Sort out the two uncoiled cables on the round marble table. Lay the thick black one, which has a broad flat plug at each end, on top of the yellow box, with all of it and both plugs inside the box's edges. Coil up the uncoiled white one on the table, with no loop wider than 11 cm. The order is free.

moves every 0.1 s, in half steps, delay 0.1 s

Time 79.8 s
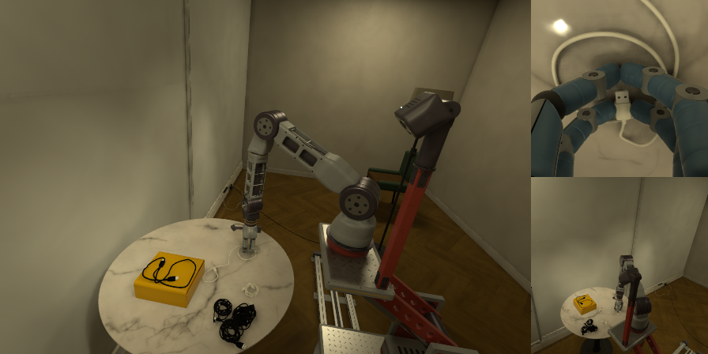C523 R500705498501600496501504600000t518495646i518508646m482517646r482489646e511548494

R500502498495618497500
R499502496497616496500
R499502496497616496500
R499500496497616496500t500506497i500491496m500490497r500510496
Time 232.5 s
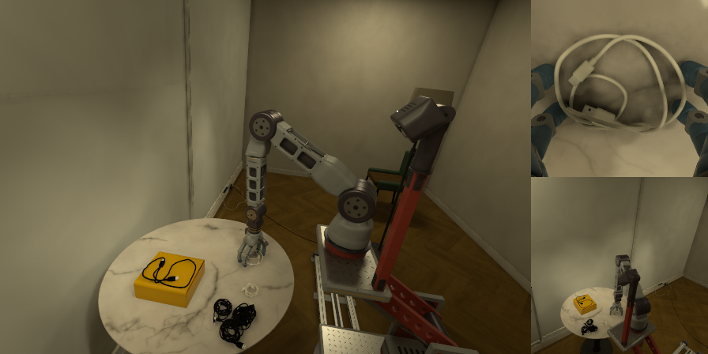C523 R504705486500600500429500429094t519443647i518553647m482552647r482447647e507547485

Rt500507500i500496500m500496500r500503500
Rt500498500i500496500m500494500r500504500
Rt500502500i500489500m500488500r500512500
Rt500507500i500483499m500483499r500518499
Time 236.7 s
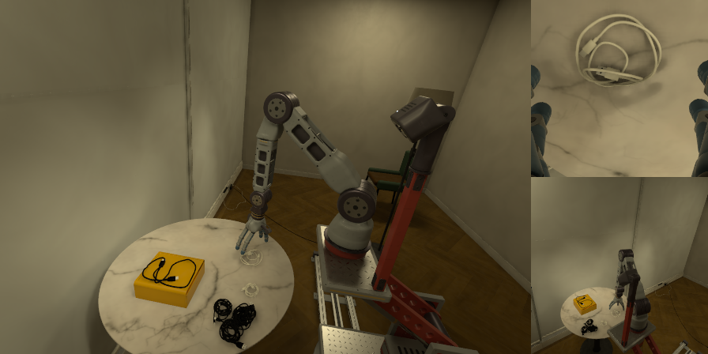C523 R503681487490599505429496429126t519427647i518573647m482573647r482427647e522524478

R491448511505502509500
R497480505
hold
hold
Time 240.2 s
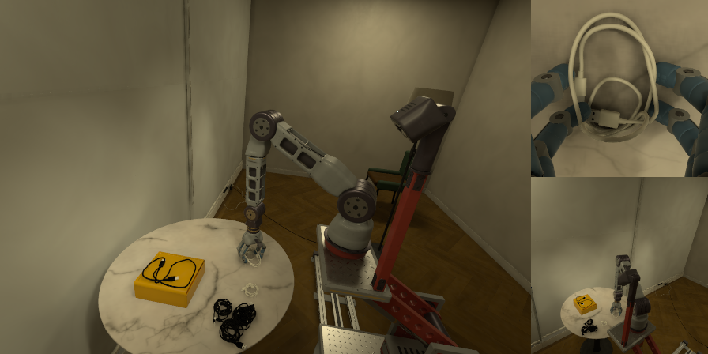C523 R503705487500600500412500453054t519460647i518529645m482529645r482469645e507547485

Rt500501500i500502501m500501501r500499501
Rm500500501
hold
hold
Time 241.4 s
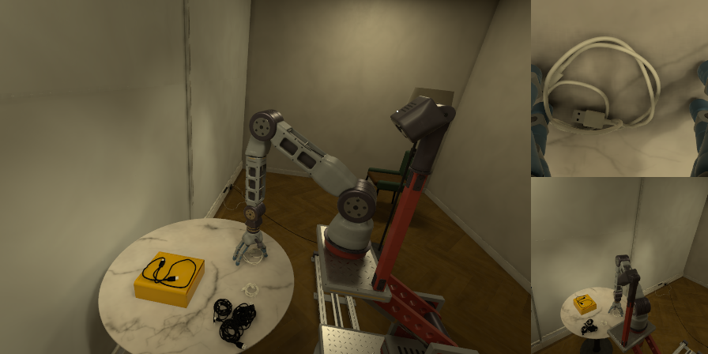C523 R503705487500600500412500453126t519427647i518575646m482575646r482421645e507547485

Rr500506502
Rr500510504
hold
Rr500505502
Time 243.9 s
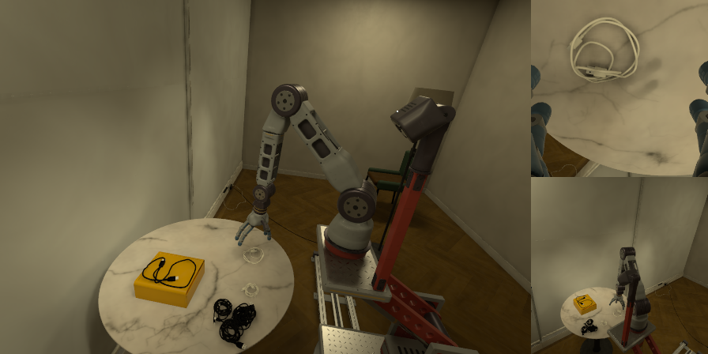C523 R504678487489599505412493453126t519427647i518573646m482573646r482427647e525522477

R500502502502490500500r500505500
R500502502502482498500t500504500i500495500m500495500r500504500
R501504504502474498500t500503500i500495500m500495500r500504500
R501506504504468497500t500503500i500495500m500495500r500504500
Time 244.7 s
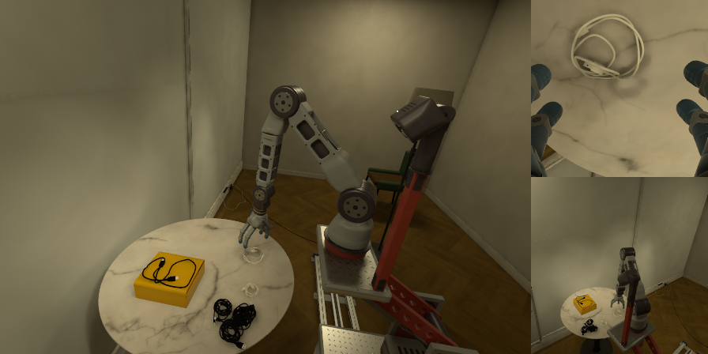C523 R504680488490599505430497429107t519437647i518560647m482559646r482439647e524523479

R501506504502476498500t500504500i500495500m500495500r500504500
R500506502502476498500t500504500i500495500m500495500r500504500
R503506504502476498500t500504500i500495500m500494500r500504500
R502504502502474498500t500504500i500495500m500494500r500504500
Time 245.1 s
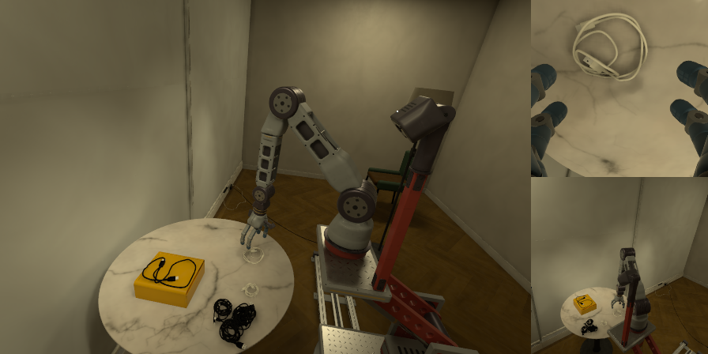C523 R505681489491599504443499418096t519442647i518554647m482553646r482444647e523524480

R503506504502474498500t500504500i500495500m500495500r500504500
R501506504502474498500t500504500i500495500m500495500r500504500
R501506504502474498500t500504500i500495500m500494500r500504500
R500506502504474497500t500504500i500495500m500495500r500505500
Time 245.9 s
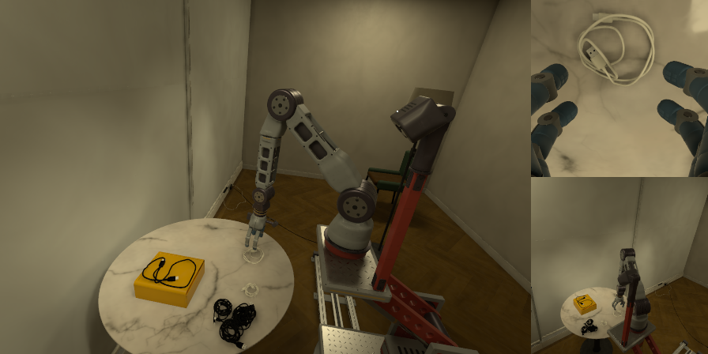C523 R505684490492600504476502403075t519451647i518542647m482541646r482454647e522526482

R501506504502476498500t500504500i500495500m500495500r500505500
R503506504502476498500t500504500i500495500m500495500r500505500
R501506504502476498500t500504500i500495500m500495500r500505500
R503506504502478498500t500505500i500495500m500495500r500505500
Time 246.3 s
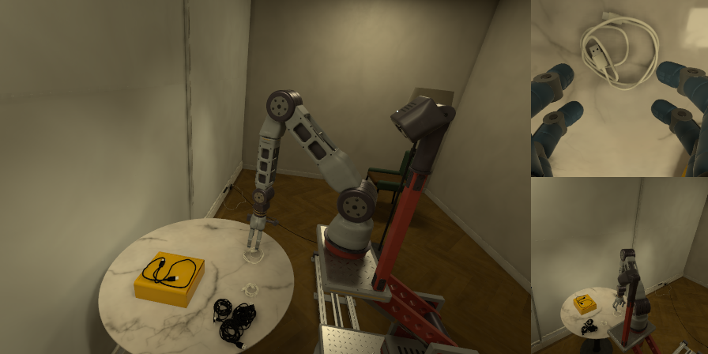C523 R506685491493600504491503400066t519456647i518538647m482536646r482458647e521527483

R503508504502474498500t500505500i500495500m500495500r500505500
R503510504502470498500t500505500i500495500m500495500r500505500
R503512506502468498500t500505500i500495500m500495500r500505500
R503512506502472498500t500505500i500495500m500495500r500505500
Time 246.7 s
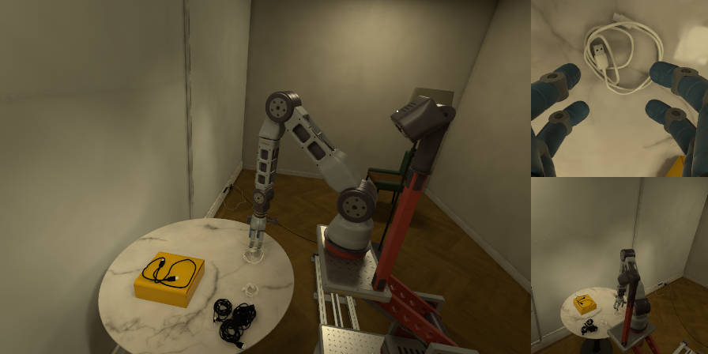C523 R506687492493600504512505401053t519462647i518531647m482530646r482465647e520529484

R503510506500478498500t500505500i500495500m500495500r500505500
R503510506500486498500t500505500i500495500m500495500r500505500
R503510506500492498500t500505500i500495500m500495500r500505500
R503508506t500506500i500495500m500495500r500505500
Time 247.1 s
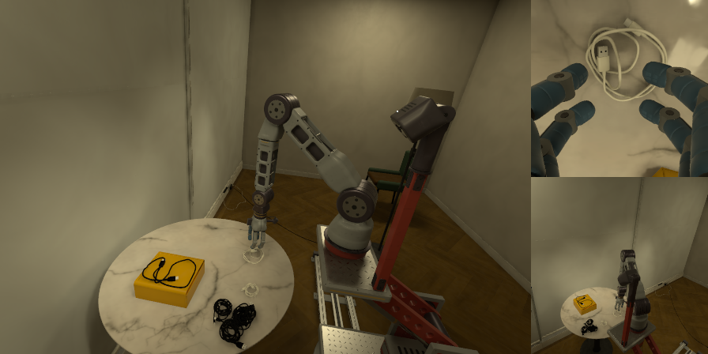C523 R507688493494600503526504403043t519468647i518526647m482525646r482470647e520531486

R503506504t500506500i500495500m500495500r500505500
R503506504500502500500t500506500i500495500m500495500r500505500
Rt500506500i500495500m500495500r500505500
R500502502t500506500i500495500m500495500r500505500
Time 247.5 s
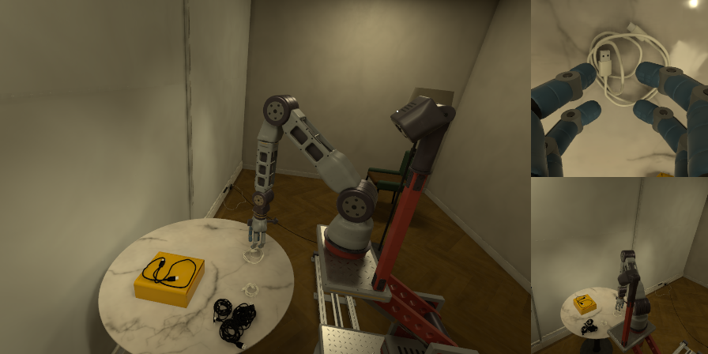C523 R507690493495600503526504404028t519476647i518520647m482518646r482476647e519532487

Rt500506500i500495500m500495500r500505500
Rt500506500i500495500m500495500r500505500
Rt500506500i500495500m500495500r500505500
Rt500506500i500495500m500495500r500505500
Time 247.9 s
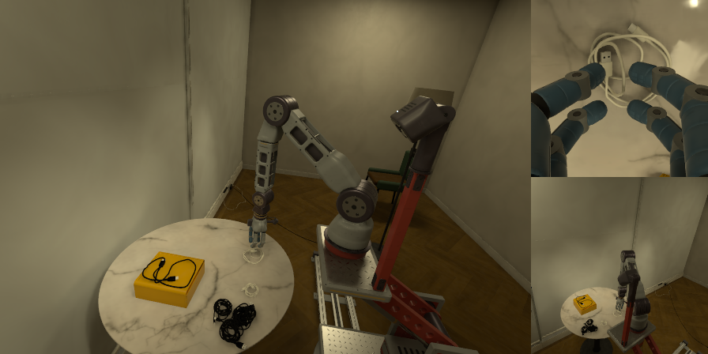C523 R507690494495600503526504404017t519482647i518515647m482514647r482481647e519532487

Rt500506500i500495500m500495500r500506500
Rt500506500i500495500m500495500r500506500
Rt500506500i500495500m500495500r500506500
R500502500t500506500i500495500m500496500r500506500
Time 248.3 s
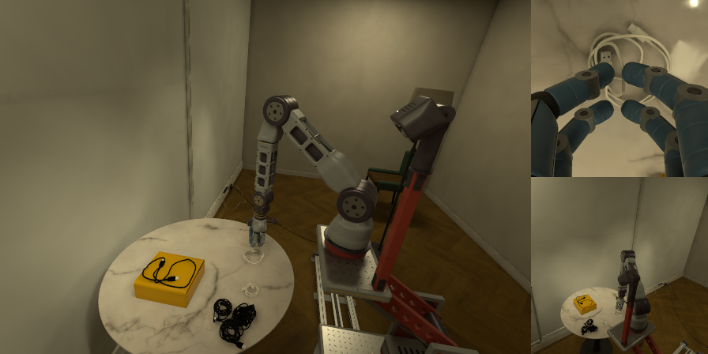C523 R507690494495600503526504404003t519490647i518509647m482508647r482487647e519532487

R500508498500500498500r500506500
R500516498497500496500t500502499i500498499r500502499
R500520498t500505498i500492497m500493497r500507497
R502518500m500493497r500506497
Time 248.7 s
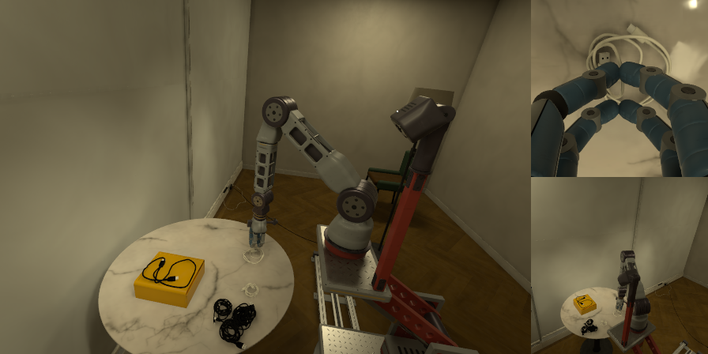C523 R507692493496600502526503404000t519494647i518507648m482506647r482492647e518534487

R500516500500500498500t500505498
R500514500t500505498
R499514496500498498500
R501512494t500511495i500485493m500485493r500514494
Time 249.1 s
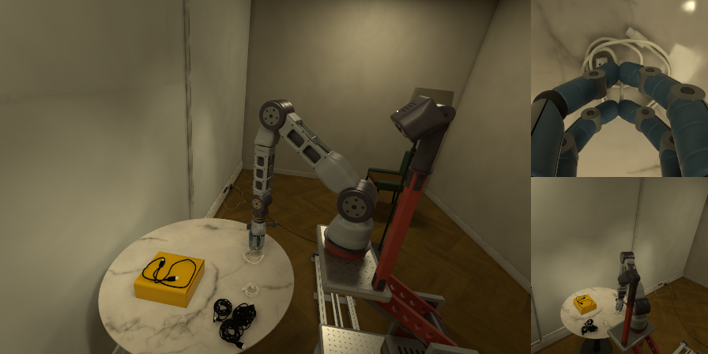C523 R508696493498600502526502404000t519494647i518506647m482505647r482492647e515538489

R501512492498498498500t500517491i500476487m500477487r500523488
R503512492t500518490i500474485m500475485r500525486
R503514492497498496500
R503514492
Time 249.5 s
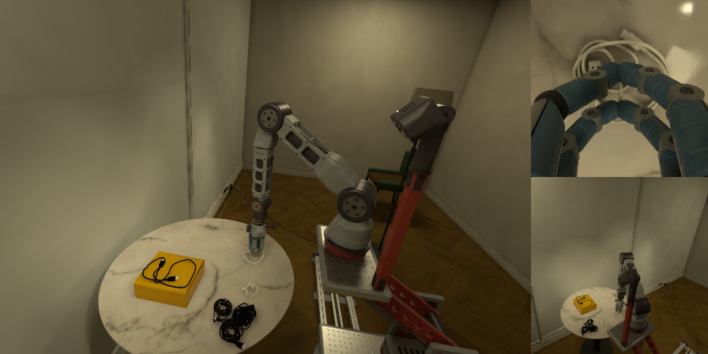C523 R508698491499600501528501404000t519495647i518506647m482503646r482493646e513540488

R501516492500498498500
R501516492500498500500
R501516494
R501514496500498500500
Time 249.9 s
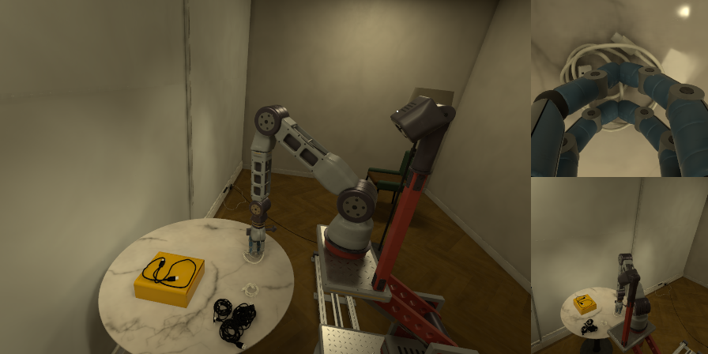C523 R508701490500600500529500404000t519496647i518506647m482503646r482493646e511543488

R501514496
R501514496
hold
R500504500
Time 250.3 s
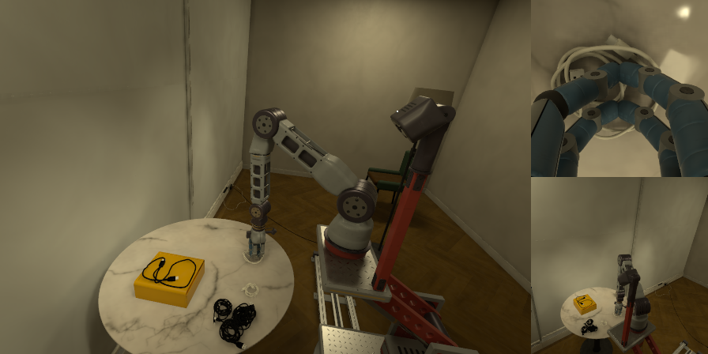C523 R509704489500600500530500404000t519496647i518506647m482503646r482493646e510546488

hold
R500502500
hold
hold
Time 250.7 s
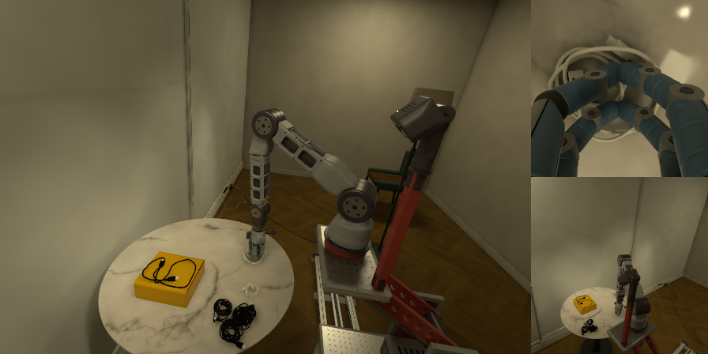C523 R509704489500600500530500404000t519496647i518505647m482503646r482493646e509546488

hold
R500498500
R500496500
R500494500
R500494500
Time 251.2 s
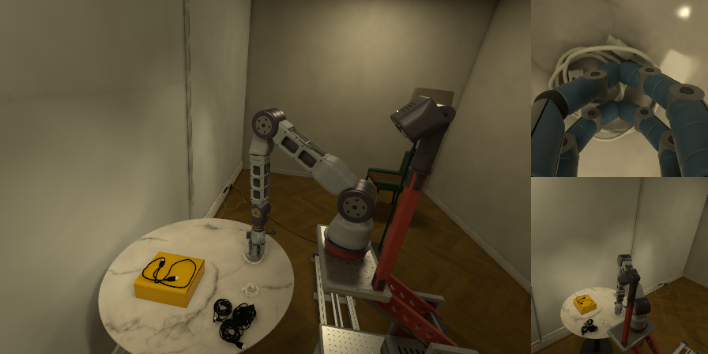C523 R509704489500600500530500404000t519496647i518505647m482503646r482493646e510545488

R500492500
R500488500
R500484500
R500482500
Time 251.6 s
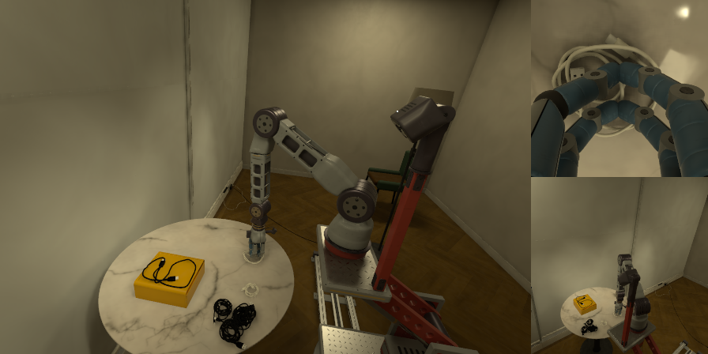C523 R509702489500600500530500404000t519496647i518505647m482503646r482493646e511544488

R500476500
R500468500500500502500
R502456500503500504500
R502452500503500506500
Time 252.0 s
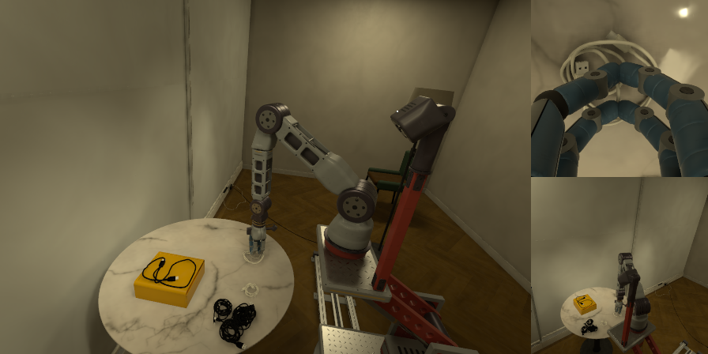C523 R509696489499600500530501405000t519496647i518505647m482503646r482493646e515537486

R500466500
R500486500
hold
Rt500516491i500476486m500478487r500523487
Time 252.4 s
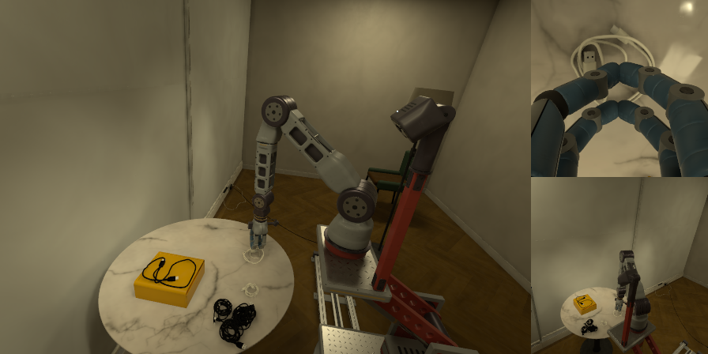C523 R509691489497600502530502405000t519496647i518505647m482503646r482493646e517532485

Rt500510494i500484491m500486492r500515492
Rt500503498i500494497m500496498r500504498
Rt500501498i500497498m500498498r500502498
R500498500t500489501i500509501m500510501r500491501
R502492502t500467503i500532503m500534503r500469503
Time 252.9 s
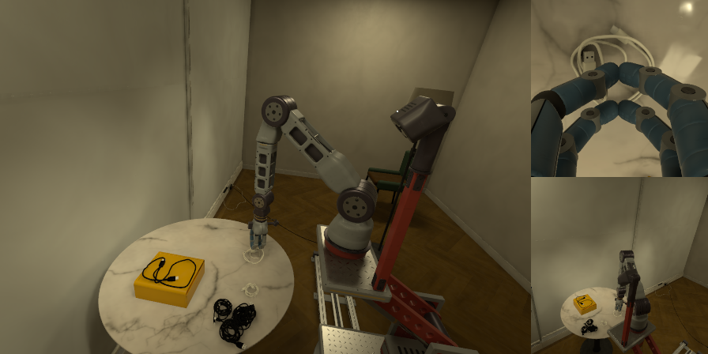C523 R509691489497600502530502405000t519493646i518506647m482505646r482492646e517532485

R503486504500502502500t500458502i500547501m500548501r500455501
R505482503t500463499i500541499m500541499r500461499
R506476503503502504500t500480497i500524497r500478497
R507472505503502504500i500509498m500509498
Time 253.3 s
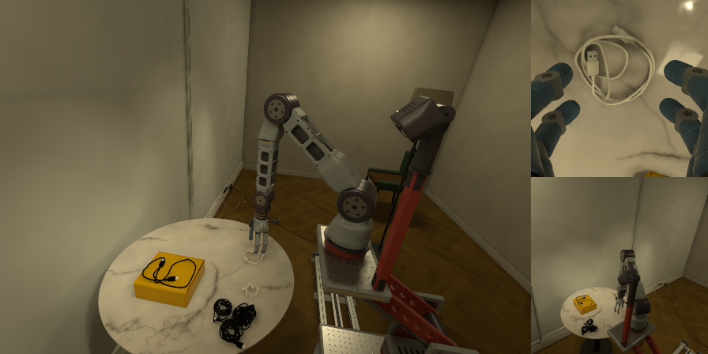C523 R510687490495600502529503404088t519448647i518552648m482551648r482448648e520529484

R507468507503502504500
R507468507503502504500
R509464507503504504500
R507466507503504504500t500501500i500499500
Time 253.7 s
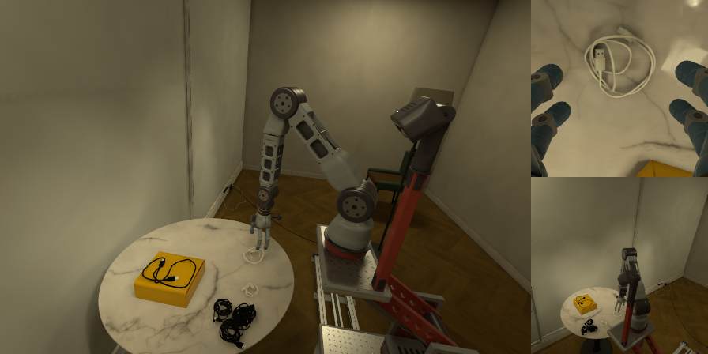C523 R511680491492600504527506404092t519446647i518554647m482554647r482446647e526523483

R507468507503504504500i500499499m500499500r500501500
R505470507503502504500
R507472507503502504500
R506478503501502504500
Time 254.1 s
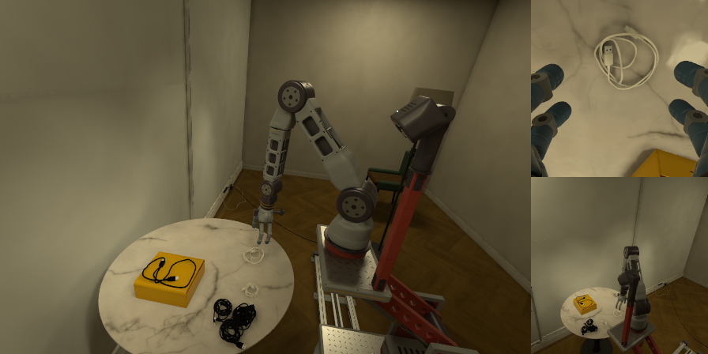C523 R512674493490599506525508403090t519447647i518553646m482553647r482446647e531518481

R505484503
R502490502500500502500
R500494502
hold
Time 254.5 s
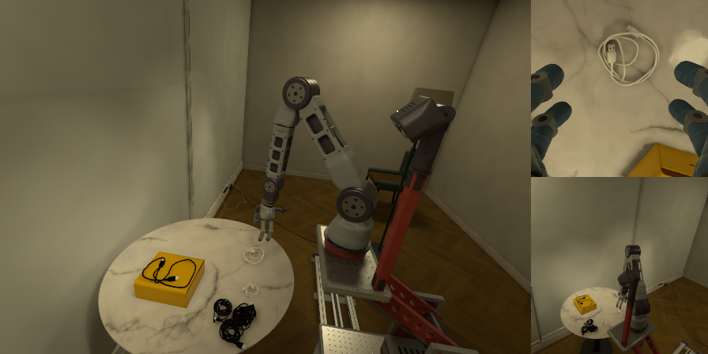C523 R513671493488599506524509403090t519447647i518553646m482553647r482447647e535515480

hold
hold
R503492508502504502500e503492506
R504480518503506504500
R508464531505508507500
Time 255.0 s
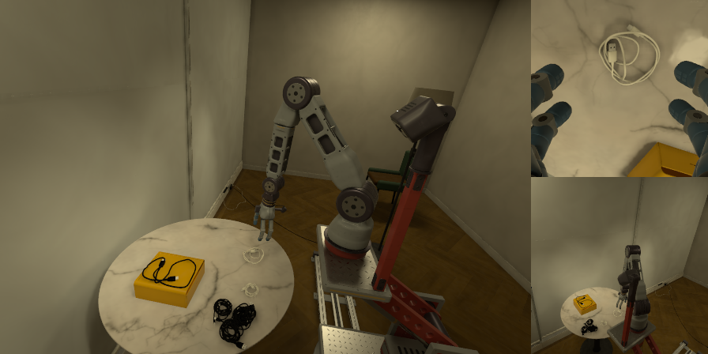C523 R512671494488599507523510403090t519447647i518553646m482553647r482447647e535514481

R505458540505510509500
R514448543508514511500
R514450543508514511500
R511460535507510509500
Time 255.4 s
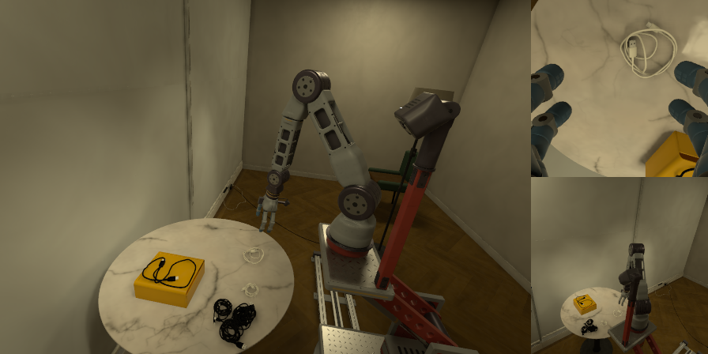C523 R514662501483598512515514402090t519447647i518553646m482553647r482447647e544508481

R505470525505506505500
R502484514
R503494506500502502500
hold
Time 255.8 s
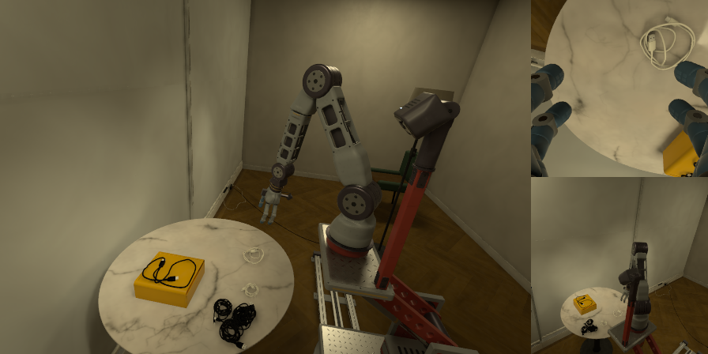C523 R516656507479597516510518402090t519447647i518553646m482553647r482447647e551504479

hold
hold
hold
hold
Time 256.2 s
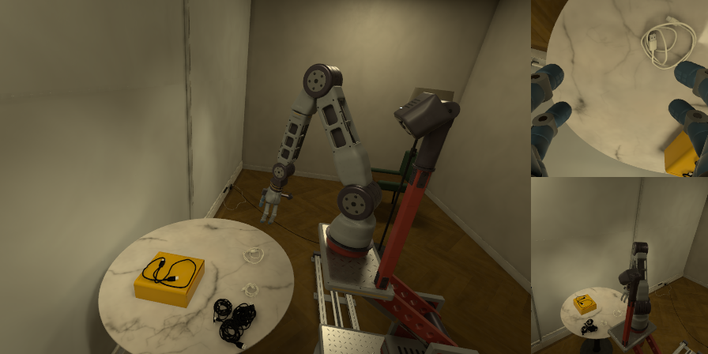C523 R516656507479596516509518402090t519447647i518553646m482553647r482447647e551504479

hold
hold
hold
hold
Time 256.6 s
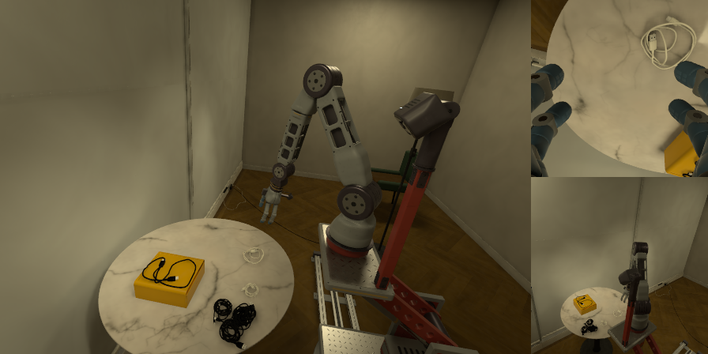C523 R516656507479596516509518402090t519447647i518553646m482553647r482447647e551504479

hold
hold
hold
hold
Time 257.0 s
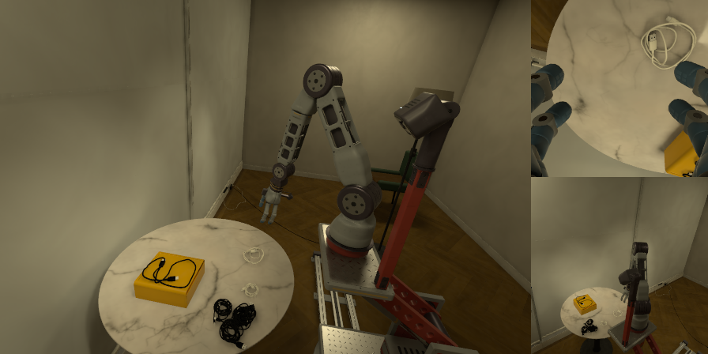C523 R516656507479596516509518402090t519447647i518553646m482553647r482447647e551504479

done
